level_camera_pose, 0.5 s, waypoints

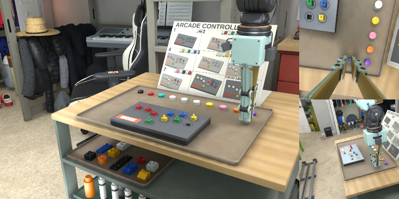R 282 379 834, 0 100 0, 56 0 83, 13. Camera 418, -1 36 93, 100 4 0
R571595458500600500556500583013

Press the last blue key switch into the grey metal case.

R560582456500600500556500583000
